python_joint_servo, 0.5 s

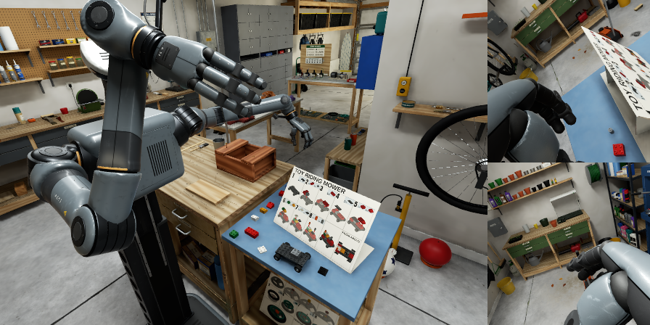R joints 78 17 -12 114 32 -114 101, 534 13 1609, 33 75 -57, 91 -41 -1, 96, tips 17 -13 122, 29 106 123, 6 107 125, -18 107 121. L joints -46 62 57 85 99 -70 -41, 249 739 1164, 2 -1 -100, -100 -1 -2, 46, tips 17 -15 123, 26 -78 125, 6 -78 124, -13 -40 67. Torso joints 853. Base. Camera 832 -306 1687, -61 65 -46, 75 66 -7
right.servo_j([1.356, 0.288, -0.206, 1.983, 0.562, -1.981, 1.762])
right.gripper.move(0.096)
right.move_thumb(0.017, -0.013, 0.122)
right.move_index(0.029, 0.106, 0.123)
right.move_middle(0.006, 0.107, 0.125)
right.move_ring(-0.018, 0.107, 0.121)
left.servo_j([-0.809, 1.086, 0.989, 1.491, 1.725, -1.224, -0.710])
left.gripper.move(0.046)
left.move_thumb(0.017, -0.015, 0.123)
left.move_index(0.026, -0.078, 0.125)
left.move_middle(0.006, -0.078, 0.124)
left.move_ring(-0.013, -0.040, 0.067)
torso.move(0.853)
base.move(0.000, 0.000, 0.000)

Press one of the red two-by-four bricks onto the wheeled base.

right.servo_j([1.356, 0.288, -0.207, 1.982, 0.562, -1.981, 1.762])
right.move_index(0.029, 0.106, 0.124)
left.servo_j([-0.780, 1.006, 0.896, 1.479, 1.673, -1.147, -0.758])
left.gripper.move(0.074)
left.move_thumb(0.017, 0.000, 0.123)
left.move_index(0.027, -0.094, 0.125)
left.move_middle(0.006, -0.094, 0.125)
base.move(0.000, 0.000, -0.001)
